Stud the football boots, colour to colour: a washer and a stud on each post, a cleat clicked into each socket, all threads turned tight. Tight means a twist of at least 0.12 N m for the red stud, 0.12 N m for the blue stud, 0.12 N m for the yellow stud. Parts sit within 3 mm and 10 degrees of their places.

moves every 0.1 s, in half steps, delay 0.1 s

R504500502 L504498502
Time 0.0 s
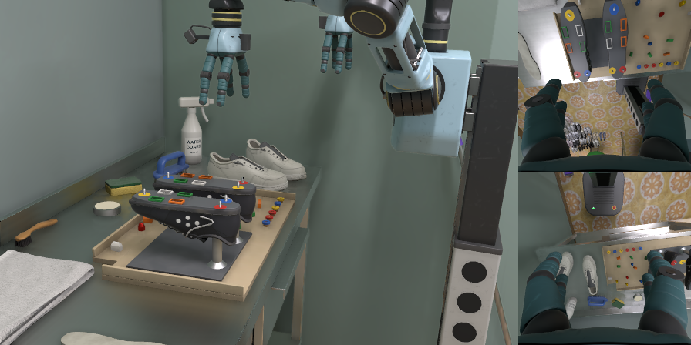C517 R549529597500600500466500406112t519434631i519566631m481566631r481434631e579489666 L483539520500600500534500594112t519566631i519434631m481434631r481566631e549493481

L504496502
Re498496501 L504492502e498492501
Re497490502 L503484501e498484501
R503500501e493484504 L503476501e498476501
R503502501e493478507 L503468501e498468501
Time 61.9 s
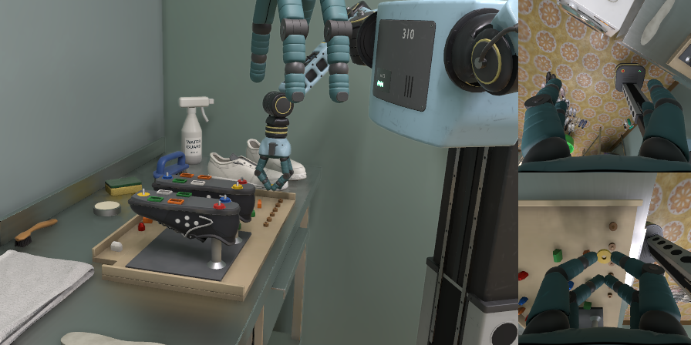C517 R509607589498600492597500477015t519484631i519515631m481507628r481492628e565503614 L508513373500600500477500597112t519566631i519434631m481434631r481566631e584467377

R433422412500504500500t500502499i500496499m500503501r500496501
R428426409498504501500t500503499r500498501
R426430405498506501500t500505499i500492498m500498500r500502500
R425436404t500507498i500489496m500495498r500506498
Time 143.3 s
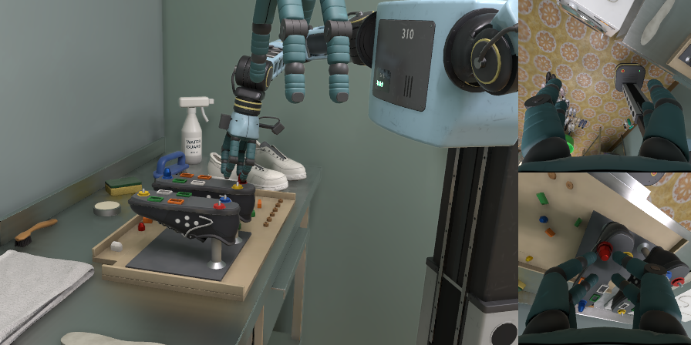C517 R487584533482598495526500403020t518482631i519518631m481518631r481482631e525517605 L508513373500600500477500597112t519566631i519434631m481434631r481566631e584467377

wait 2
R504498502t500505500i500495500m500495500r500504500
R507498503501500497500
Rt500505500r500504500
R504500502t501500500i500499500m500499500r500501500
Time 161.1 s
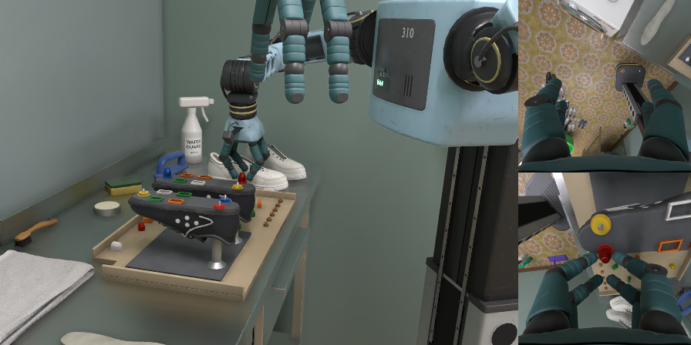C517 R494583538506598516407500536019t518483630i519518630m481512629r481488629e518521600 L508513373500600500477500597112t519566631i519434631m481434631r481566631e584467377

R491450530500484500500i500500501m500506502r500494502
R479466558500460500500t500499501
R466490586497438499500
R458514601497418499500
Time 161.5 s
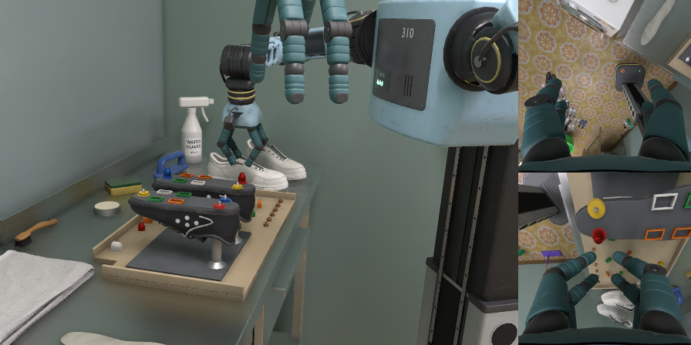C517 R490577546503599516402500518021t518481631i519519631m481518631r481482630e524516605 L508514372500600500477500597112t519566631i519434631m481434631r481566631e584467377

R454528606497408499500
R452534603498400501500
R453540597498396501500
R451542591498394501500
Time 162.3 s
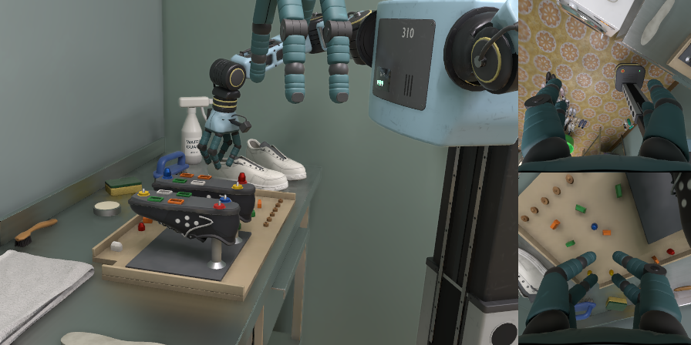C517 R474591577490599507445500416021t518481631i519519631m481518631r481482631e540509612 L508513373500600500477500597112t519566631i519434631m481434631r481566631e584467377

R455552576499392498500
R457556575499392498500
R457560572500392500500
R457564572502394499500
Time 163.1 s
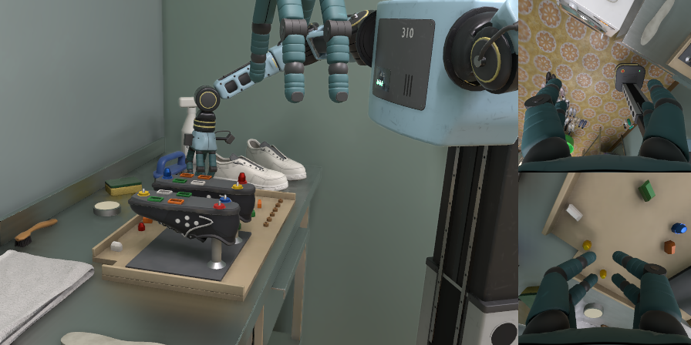C517 R459611601493600495554499416021t518481631i519519631m481518631r481482631e530519607 L508513373500600500477500597112t519566631i519434631m481434631r481566631e584467377

R479540529503474501500e463528477
R486524515501488502500
hold
hold
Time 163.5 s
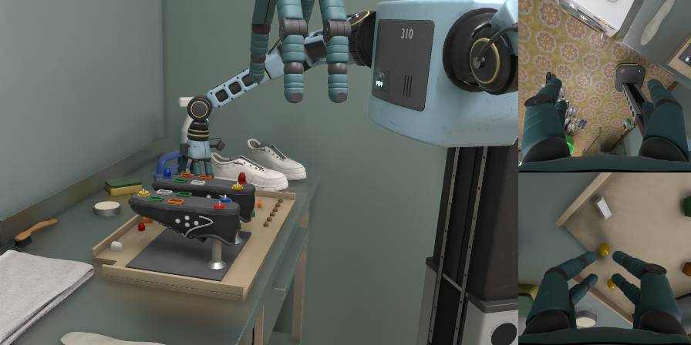C517 R456617605493600494564500423021t518481631i519519631m481518631r481482631e526522605 L508513373500600500477500597112t519566631i519434631m481434631r481566631e584467377

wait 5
R503498498
hold
hold
R502498499
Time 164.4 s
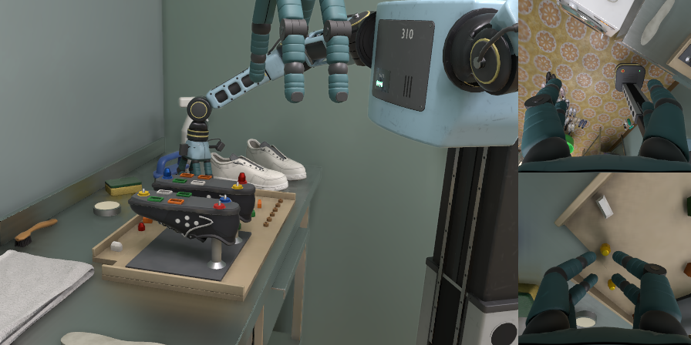C517 R456617605493600494564500423021t518481631i519519631m481518631r481482631e525522605 L508513373500600500477500597112t519566631i519434631m481434631r481566631e584467377

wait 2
R502506499
R503514498
R503520498
R504522499
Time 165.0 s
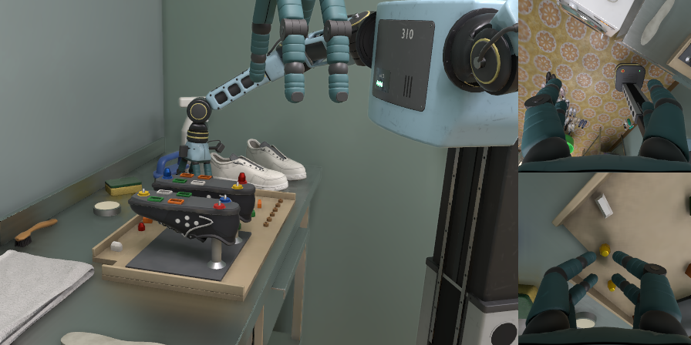C517 R456619605493600494564500423021t518481631i519519631m481518631r481482631e525523604 L508513373500600500477500597112t519566631i519434631m481434631r481566631e584467377

R503518501
R502514499
hold
hold
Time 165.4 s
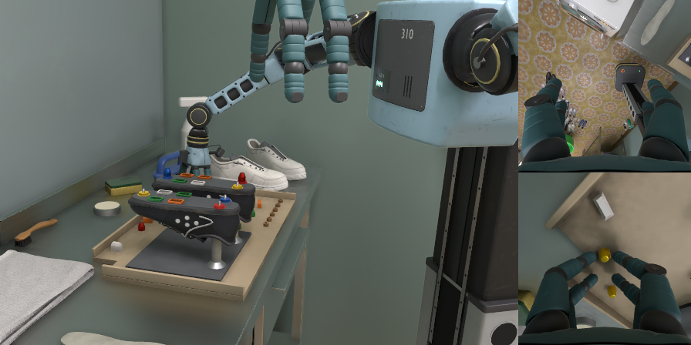C517 R456622605493600494564500423021t518481631i519519631m481518631r481482631e524524603 L508513373500600500477500597112t519566631i519434631m481434631r481566631e584467377

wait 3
R503498501t500505500i500495500m500496501r500504501
hold
Rt500502499i500498499m500498500r500502500
Rt500506498i500491497m500492497r500507497
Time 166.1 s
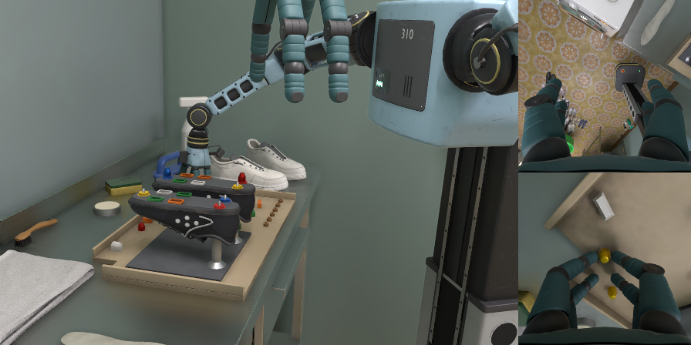C517 R456622605493600494564500423015t518485632i519516632m481515631r481485631e524525603 L508513373500600500477500597112t519566631i519434631m481434631r481566631e584467377

Rt500510496i500484493m500487494r500513494
Rt500512495i500481492m500484493r500516493
Rm500489495r500511495
R503496501t500511496i500483493m500493497r500507497
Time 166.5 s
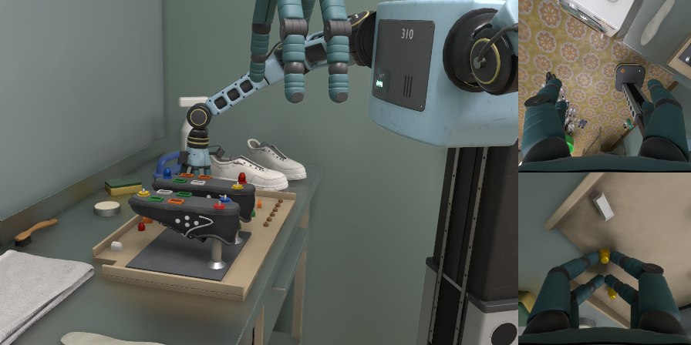C517 R456622605493600494564500423012t518486630i519514631m481506627r481494627e524525603 L508513373500600500477500597112t519566631i519434631m481434631r481566631e584467377

R503488501t500510497i500484494m500494498r500506498
R502478499t500509497m500495498r500505498
R500460493500498500500i500485494
R498442482500494500500t500507497i500487495m500498499r500502499
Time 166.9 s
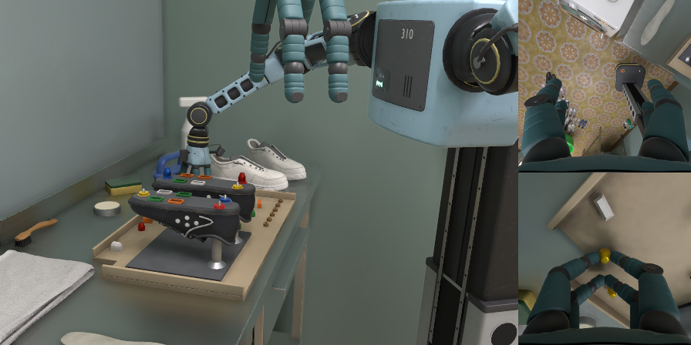C517 R456620605493600495564500423012t518486631i519514631m481506628r481494628e525523604 L508513373500600500477500597112t519566631i519434631m481434631r481566631e584467377

R495422465500482500500t500506498i500490496m500499500r500501500
R492410442500470500500t500505499i500491497m500501501r500499501
R492404424500458500500i500492497
R490406410500452500500t500505498m500501500r500499500
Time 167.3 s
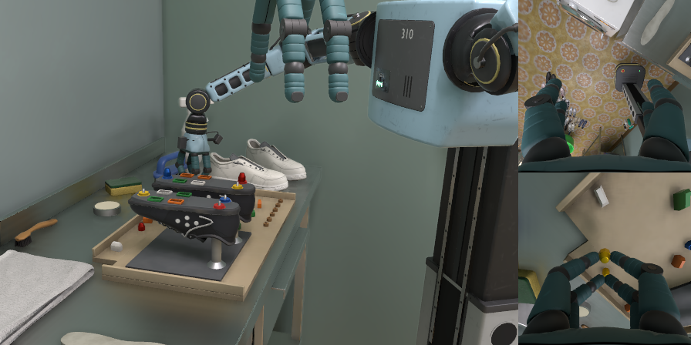C517 R455607598494600494572500431013t518486631i519514631m481507629r481492629e528518606 L508513373500600500477500597112t519566631i519434631m481434631r481566631e584467377

R490412400499448498500t500504498i500494498m500503500r500497500
R490418393499446498500t500503499i500495499m500504501r500496501
R491426387499442498500
R492430382500440500500t500506498i500490496m500498499r500502499
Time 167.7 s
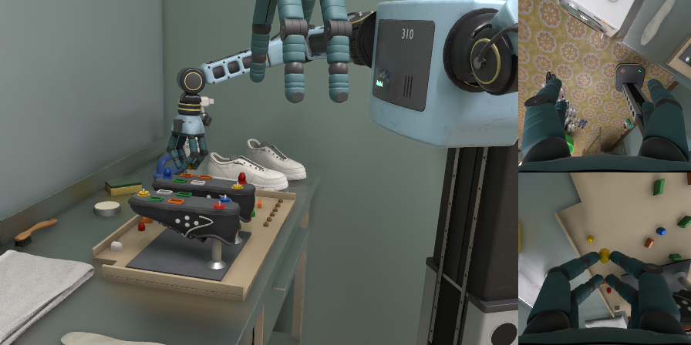C517 R453593582496600492589500455013t518485631i519515631m481510629r481490629e526517605 L508513373500600500477500597112t519566631i519434631m481434631r481566631e584467377

R493436379500440500500t500507497i500488495m500494498r500506498e454502471
R495444378500440500500m500495498r500505498e448500466
R492450375499438498500t500507498i500490496r500503499
R492458375499438498500
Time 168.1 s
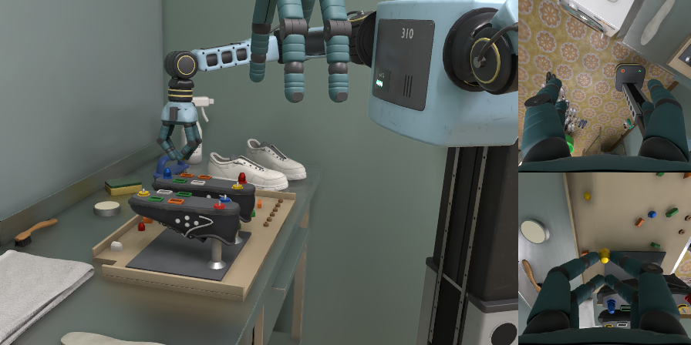C517 R451582562499600492599500489012t518486631i519514631m481507628r481493628e518517601 L508513373500600500477500597112t519566631i519434631m481434631r481566631e584467377

R492464370499438498500
R493472369500438500500t500506498m500499500r500501500
R492482367498440501500t500505498i500491497m500501500r500499500
R491490369498442501500i500493498m500502501r500498501
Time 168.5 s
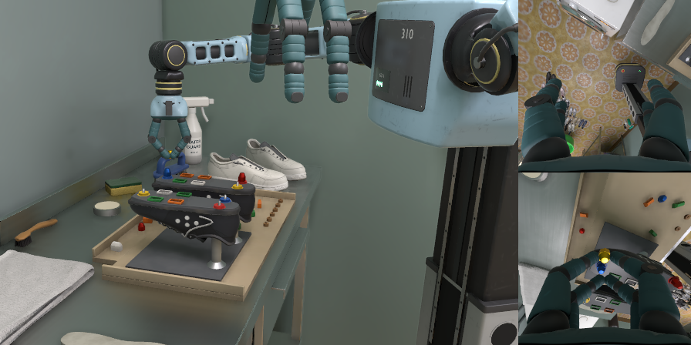C517 R449577540503600492597499525012t518486631i519514631m481507628r481493628e507519590 L508513373500600500477500597112t519566631i519434631m481434631r481566631e584467377

R489502367498444501500t500504499i500494498m500503501r500497501
R490510371500448500500i500493498m500502501r500498501
R490518386500456500500e452506404
R491522402498466501500
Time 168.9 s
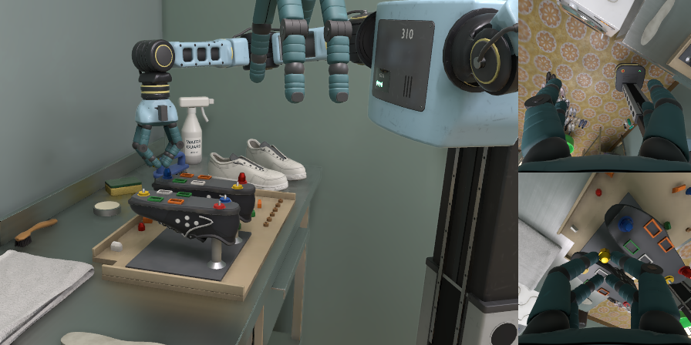C517 R447577518505600493584499554013t518485631i519515631m481509629r481490629e497521574 L508513372500600500477500597112t519566631i519434631m481434631r481566631e584467377

R493522425498480501500i500494498
R495518446t500503499i500495498m500502501r500498501
R499512470
Rt500502499i500496499m500503501r500497501
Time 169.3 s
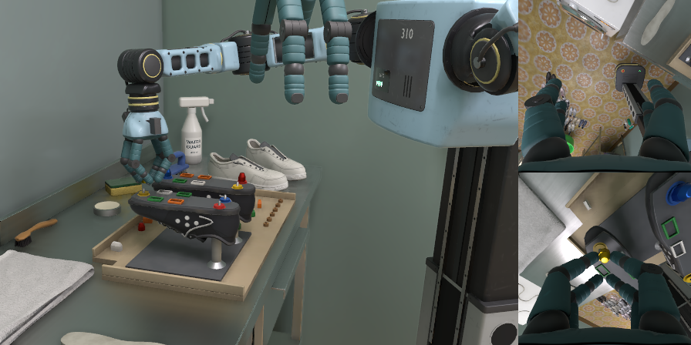C517 R445581505506600494577499564013t518485631i519515631m481510630r481489630e494522565 L508514372500600500477500597112t519566631i519434631m481434631r481566631e584467377

hold
hold
Rt500504499i500493498m500498499r500502499
Rt500506498i500490496m500495498r500505498
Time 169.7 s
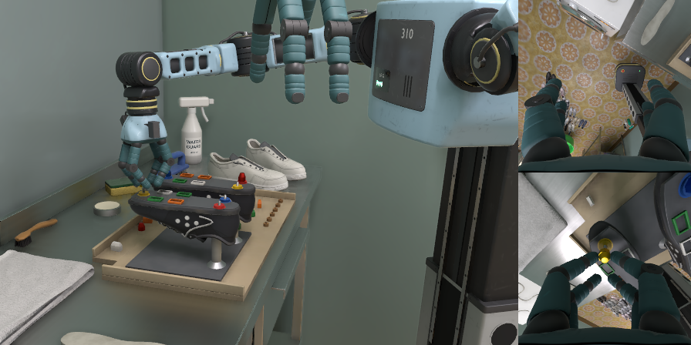C517 R445581504506600494577499564014t518485631i519515632m481512630r481487630e494522564 L508513372500600500477500597112t519566631i519434631m481434631r481566631e584467377

Rm500494498r500506498
Rm500496499r500504499
R503498505i500492497m500499500r500501500
R502498506t500505498i500493497m500501500r500499500
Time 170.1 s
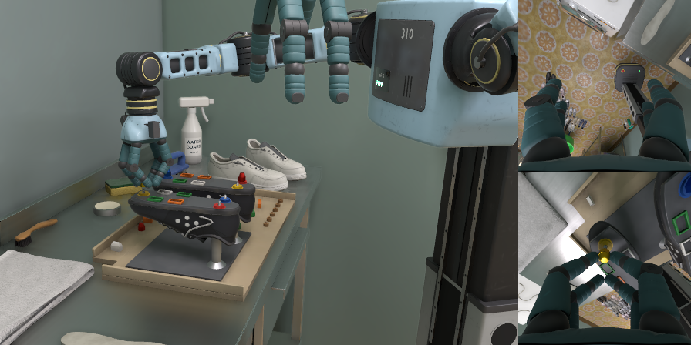C517 R445581504506600494577499564012t518485631i519514631m481507629r481492629e494522565 L508513372500600500477500597112t519566631i519434631m481434631r481566631e584467377

Rt500504499i499494498m500503501r500497501
Rt500503499i499495498m500503501r500497501
Ri499494498
Rt500504499m500501500r500499500
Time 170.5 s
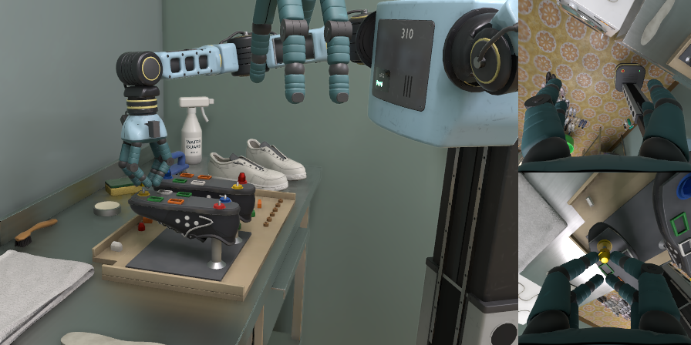C517 R445581504506600494577500564013t518485631i519515631m481510630r481489630e494522565 L508513372500600500477500597112t519566631i519434631m481434631r481566631e584467377

Ri499493498m500499500r500501500
R501502502t500505498i499492497m500498499r500502499
R502506503i499492497
R502510503i499493498
R502510503
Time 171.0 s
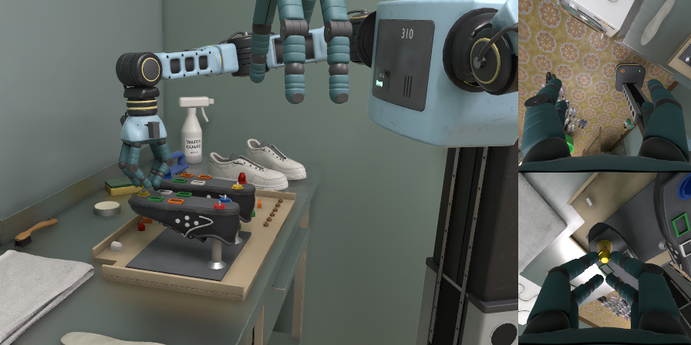C517 R445582504506600494577499564013t518486631i519515631m481509629r481491629e494523565 L508513372500600500477500597112t519566631i519434631m481434631r481566631e584467377

R502510503t501506498i499490496m500498499r500502499
R501510502i499489496m500497499r500503499
R501510502i499489496
R501510502t500506498i499489496
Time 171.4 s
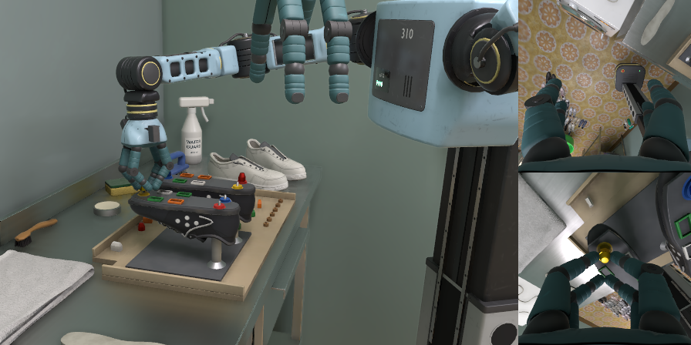C517 R445584505506600494577500564012t519486631i519515631m481507628r481493628e494523565 L508513372500600500477500597112t519566631i519434631m481434631r481566631e584467377

R502508503i499489496
hold
Ri500490496m500500501r500500501
Rt500505499i500491497
hold
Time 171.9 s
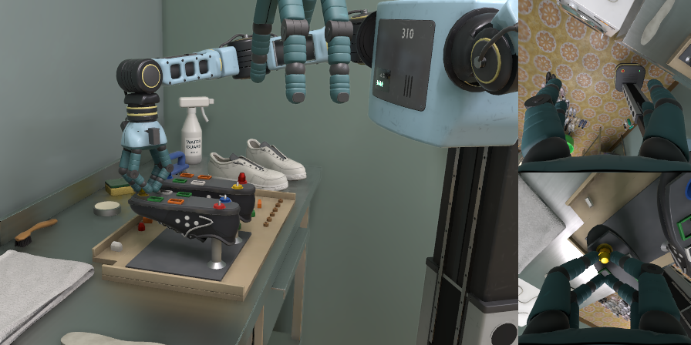C517 R445585505506600494577500564012t519486631i519514631m481508629r481492629e494524564 L508513372500600500477500597112t519566631i519434631m481434631r481566631e584467377

Rt500504499i500492498m500501500r500499500
Rt500505498i500492497
R501502502498498501500t500508497i500487495m500496497r500505497
R501502502498506501500t500511495i500482492m500491495r500509495
R497502499500542500500t500513495i500479490m500488494r500512494
R491502497500584500500t500515494i500476488m500486493r500513493
R485502496500616500500t500516493i500474487m500484492r500515492
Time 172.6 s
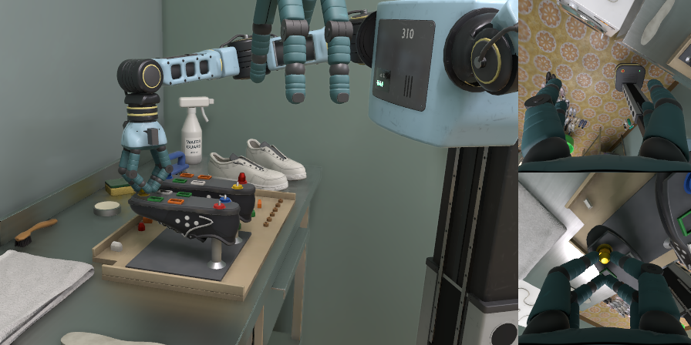C517 R444585504504600493588500548011t519487630i519514631m481505628r481494628e494524565 L508513372500600500477500597112t519566631i519434631m481434631r481566631e584467377

R483500497498630501500e499500498
R481500501498634501500m500485492
R482500505497636499500m500486492
R482500510497634499500
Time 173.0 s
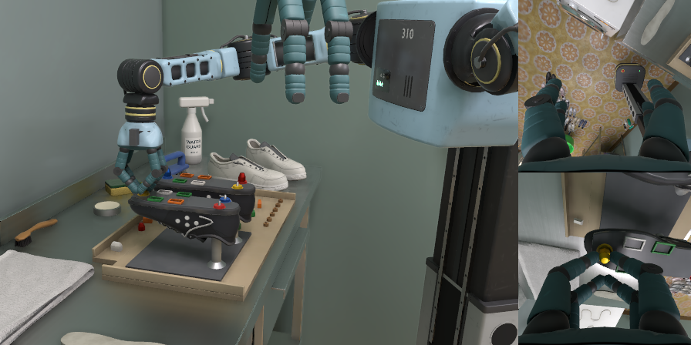C517 R441585504498600492597500475011t519487630i519514631m481505628r481494628e494524565 L508513372500600500477500597112t519566631i519434631m481434631r481566631e584467377

R483502511500634500500
R486502515500634500500t500515494i500476488m500487493r500514493
R490502517500634500500
R494500519498634501500e499500498
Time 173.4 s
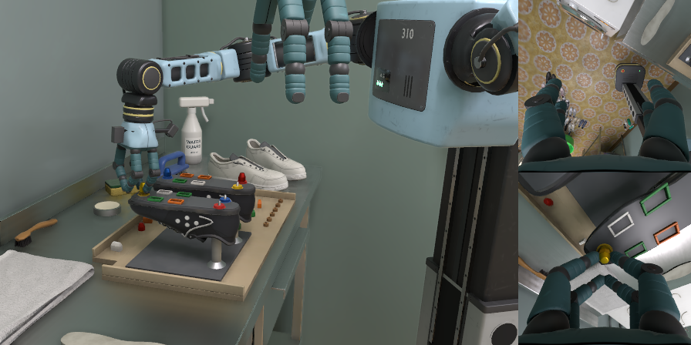C517 R438585506493600496551500414011t519487631i519514631m481505628r481494628e494526564 L508513372500600500477500597112t519566631i519434631m481434631r481566631e584467377

R497500521498634501500
R500500522500634500500m500488493r500513493
R503500522500634500500t500514494i501477489r500512493
R508500519500634500500
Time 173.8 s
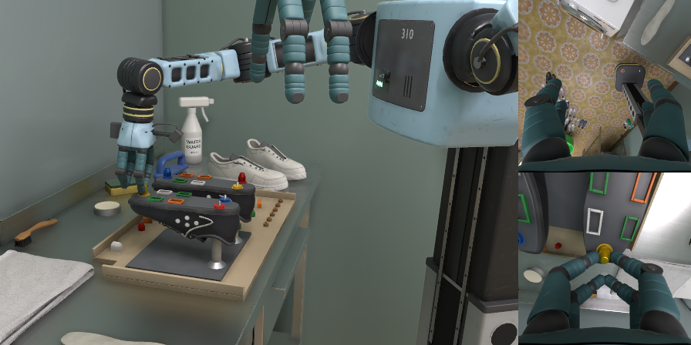C517 R438585509492600502477500403011t519486631i519514631m481505628r481494628e494526565 L508513372500600500477500597112t519566631i519434631m481434631r481566631e584467377

R511502519500634500500m500489494r500512494
R514502517500634500500m500488494
R516500513500634500500i501477489m500488493e501506494
R520500511501634502500e501508494
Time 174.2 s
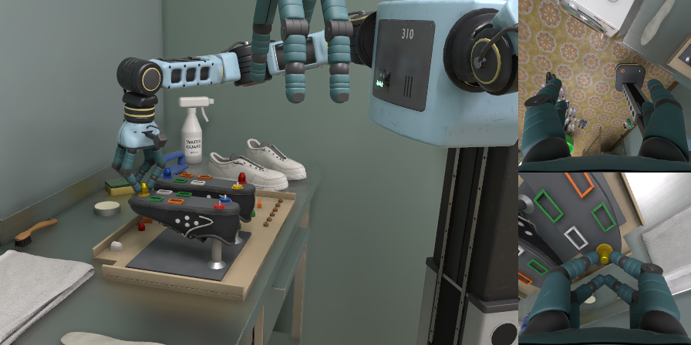C517 R440585512496600507415500447011t519486631i519513631m481505628r481494628e495528564 L508513372500600500477500597112t519566631i519434631m481434631r481566631e584467377

R522500507500636500500e501508494
R521500503500636500500e500508493
R522500500500634500500
R521500495500634500500
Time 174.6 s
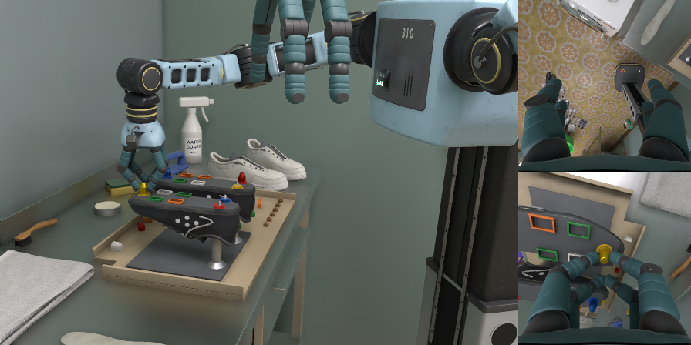C517 R443585513502600508402500522011t519486631i519513631m481505628r481494628e495529564 L508513372500600500477500597112t519566631i519434631m481434631r481566631e584467377

R519500492500634500500
R517500489500634500500
R514502485500634500500
R512500485500634500500
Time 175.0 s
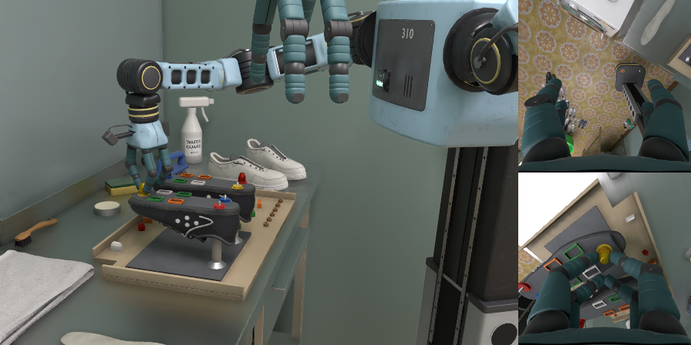C517 R446585511507600505445500584011t519486631i519513631m481505628r481494628e496532563 L508513372500600500477500597112t519566631i519434631m481434631r481566631e584467377

R508500483500634500500e502512492
R502500482500634500500
R500500483500628500500
R499500488499592498500
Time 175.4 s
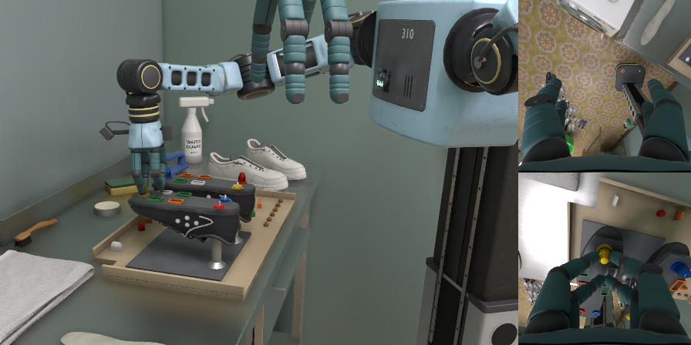C517 R447585507508600499519500598011t519486631i519514631m481505628r481494628e497535562 L508513372500600500477500597112t519566631i519434631m481434631r481566631e584467377

hold
R502500499500518500500
hold
hold
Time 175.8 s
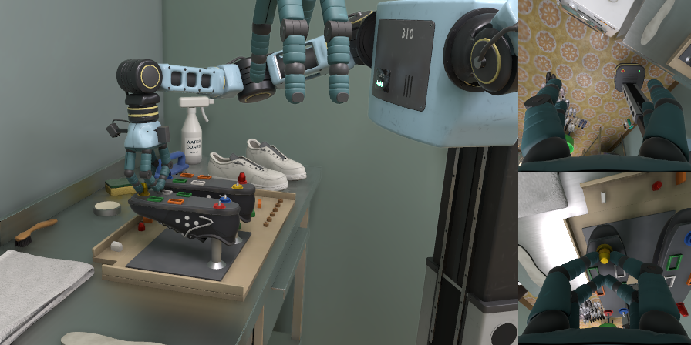C517 R446585506508600497540500592011t519486631i519514631m481505628r481494628e497536562 L508513372500600500477500597112t519566631i519434631m481434631r481566631e584467377

hold
R501500502t500507497i501488495m500494497r500506497
R501500502500492500500t500501500i500501500m500501500r500501500
R500498507500454500500t500498500i500502500m500502500r500498500
R503498515500410500500t500496500i500503500m500503500r500497500
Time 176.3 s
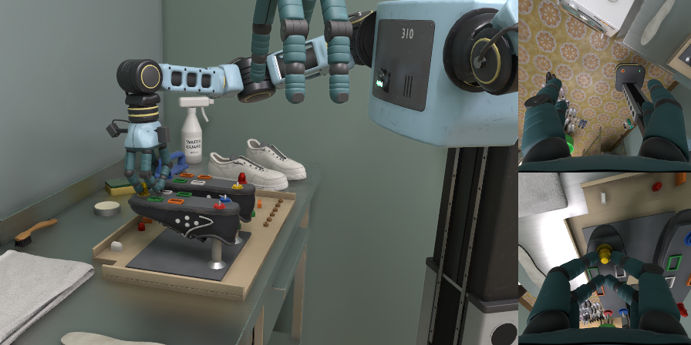C517 R446585507508600498533500594014t519485631i519516631m481507628r481493628e497536561 L508513372500600500477500597112t519566631i519434631m481434631r481566631e584467377

R502498521500376500500t500497500r500497500
R500498522500362500500e493478504
R496498522500358500500m500504501r500496501e493478504
R493498522500356500500m500506502r500494502e493478504
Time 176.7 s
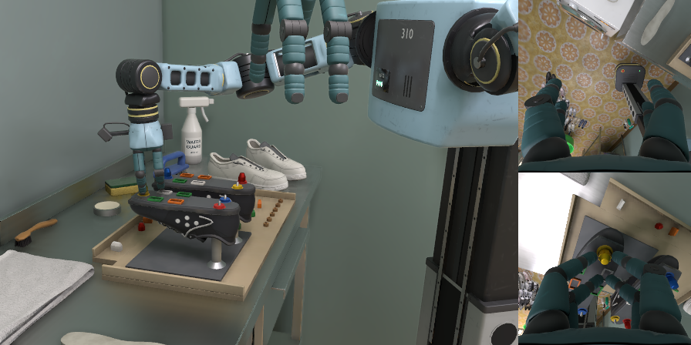C517 R446585510508600504460499592019t519483631i519518631m481510628r481490628e496533562 L508513372500600500477500597112t519566631i519434631m481434631r481566631e584467377

R490498517500356500500m500507502r500493502e494482502
R486496515500356500500m500506502e494482502
R483496511500358500500e494482502
R483498507500358500500r500498501
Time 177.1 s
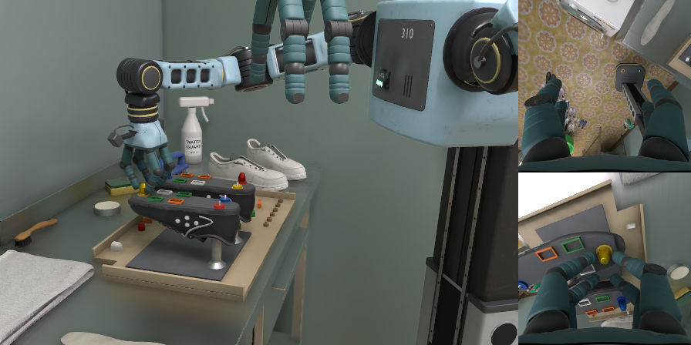C517 R443585512502600508405500532019t519483631i519518631m481516630r481484630e495530563 L508513372500600500477500597112t519566631i519434631m481434631r481566631e584467377

R482498502500356500500
R483498500500356500500
R482498495500356500500
R484498491500356500500
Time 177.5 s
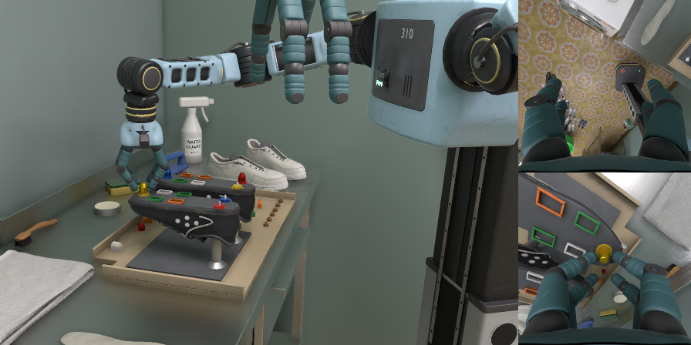C517 R440584512496600507412500452019t519483631i519518631m481517631r481482631e495528564 L508513372500600500477500597112t519566631i519434631m481434631r481566631e584467377

R487498487500356500500e497488499
R493498486501356502500m500501500e496486501
R496496483501358502500e496486501
R499496481500358500500e496488498
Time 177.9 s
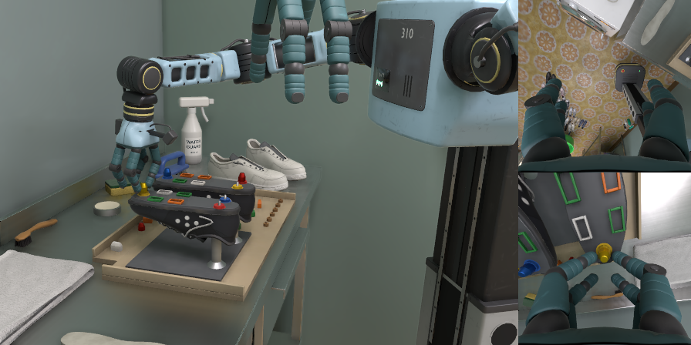C517 R438584509491600502476500403019t519483631i519518631m481518631r481482631e495526565 L508514372500600500477500597112t519566631i519434631m481434631r481566631e584467377

R502496482500358500500
R506498481500356500500
R510498483500356500500
R514498485500356500500
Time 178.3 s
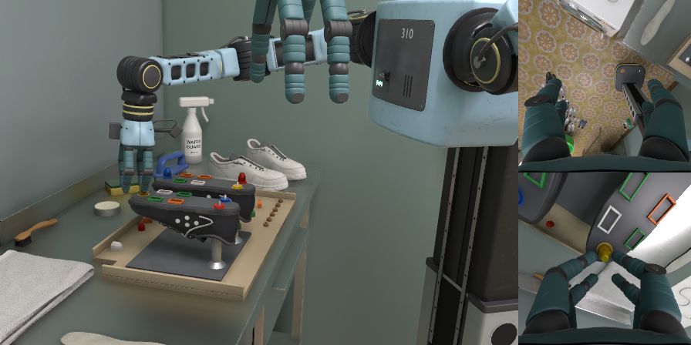C517 R438584506493600495555500417019t519483631i519518631m481518631r481482631e494525565 L508513372500600500477500597112t519566631i519434631m481434631r481566631e584467377

R519498489500356500500
R522498493498356501500
R522498497498356501500e496490498
R522498500500358500500
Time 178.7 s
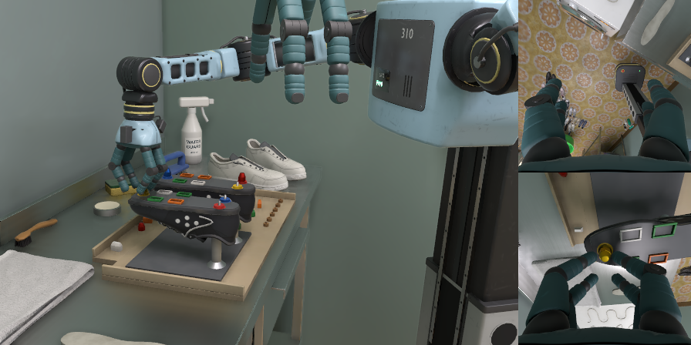C517 R441584504499600491599500485019t519483631i519518631m481518631r481482631e494524565 L508513372500600500477500597112t519566631i519434631m481434631r481566631e584467377

R522498504500358500500
R522496507500364500500
R516498509500402500500
R509498506500446500500
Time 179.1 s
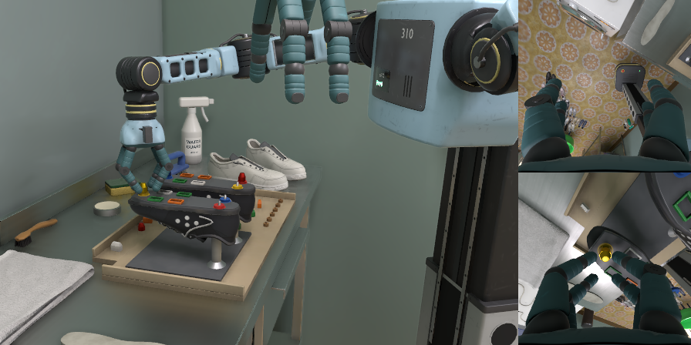C517 R444584504505600493582500557019t519483631i519518631m481518631r481482631e494523565 L508513372500600500477500597112t519566631i519434631m481434631r481566631e584467377

hold
hold
hold
hold
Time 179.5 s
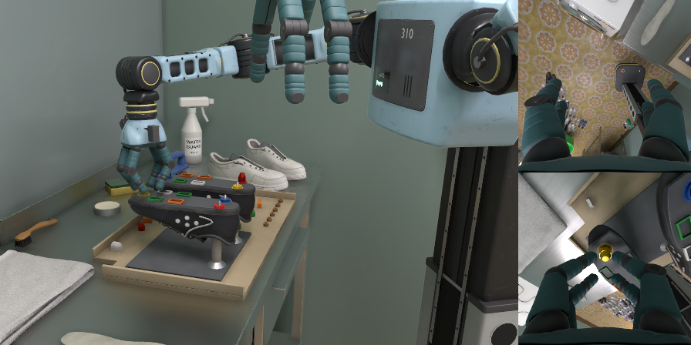C517 R445584505506600494577500564019t519483631i519518631m481518631r481482631e494523565 L508513372500600500477500597112t519566631i519434631m481434631r481566631e584467377

Rt500504500i500495500m500496500r500505500
hold
Rt500504500i500495500r500505500
Rt500503500i500501500m500496500r500503500
R503502501t500504498i500491496m500493497r500508497
R501504502498508501500
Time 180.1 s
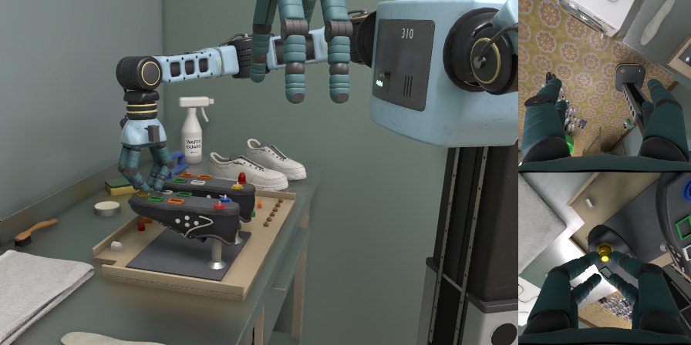C517 R445584505506600494577500564012t519487631i519515631m481513631r481488631e494523565 L508513372500600500477500597112t519566631i519434631m481434631r481566631e584467377

R497504499498544501500t500505499i500489497m500494498r500507498
R491502497500584500500t500504499i500491497
R485502496500614500500r500502499e499502496
R482502498499628498500t500505498e499502496
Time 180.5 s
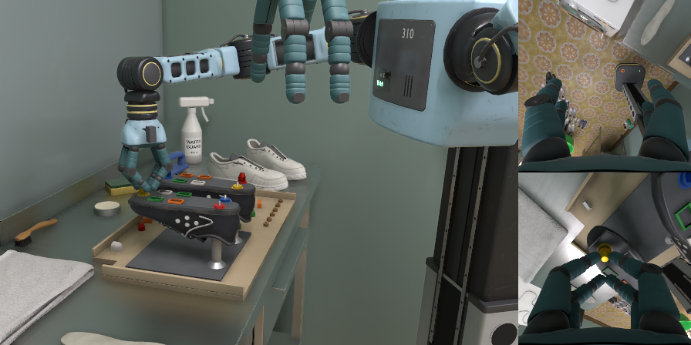C517 R444584504503600492592500540009t518487631i519513631m481508629r481494629e494524565 L508513372500600500477500597112t519566631i519434631m481434631r481566631e584467377

R481502501498634501500i500492498e499502498
R482502505498636501500e499502498
R482502510498636501500
R483502511498636501500i500491497
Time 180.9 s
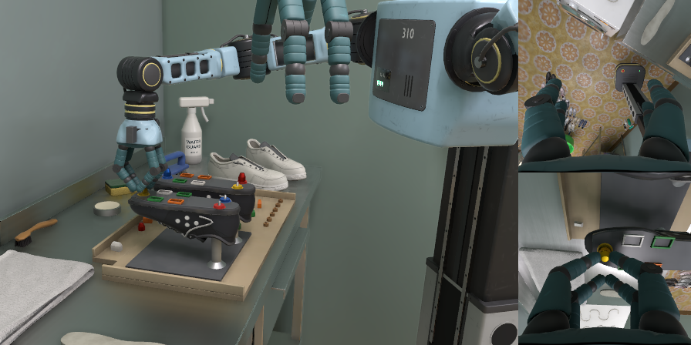C517 R440584504497600492594500466009t518488630i519513631m481508629r481494629e494524565 L508514372500600500477500597112t519566631i519434631m481434631r481566631e584467377

R486502515498634501500
R490504517498634501500
R492504520498636501500
R496502522500636500500e499504496
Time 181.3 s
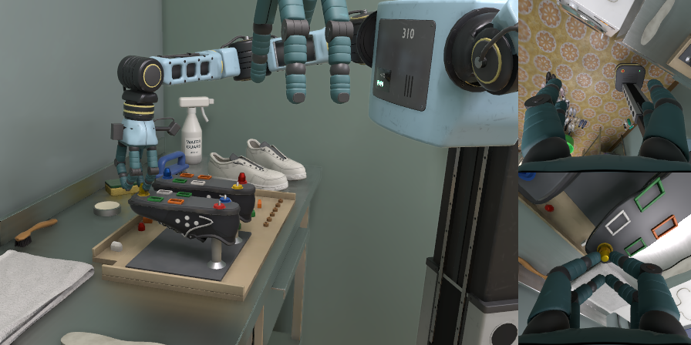C517 R438584506492600496543500410009t518488630i519513631m481508629r481494629e494525565 L508513372500600500477500597112t519566631i519434631m481434631r481566631e584467377

R500502522500636500500e499502496
R503502522500636500500e499502496
R507502522498636501500
R511502519498634501500
